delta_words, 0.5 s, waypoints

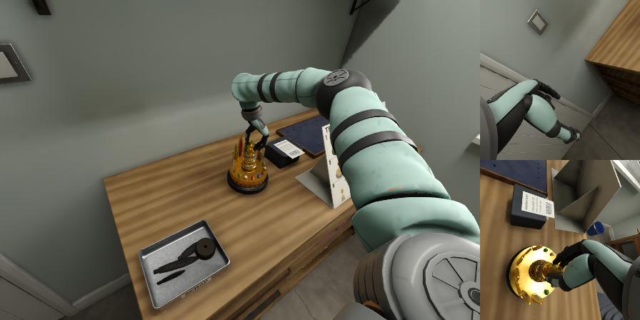R 64 415 591, -34 94 6, 93 34 -14, 20, tips 17 23 104, 20 55 105, 5 56 105. L -493 253 48, 0 100 0, 43 0 -90, 46, tips 13 1 104, 13 -80 105, 5 -37 62. Base. Head -35 35. Camera 592, 3 64 77, 100 -5 0

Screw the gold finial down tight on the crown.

R left 1 up 37 near 2 tipaway 0 open 17t494489500i500511500m500510500 L near 1 tipaway 0 open 1t500500500i500500500m500500500 B500500500
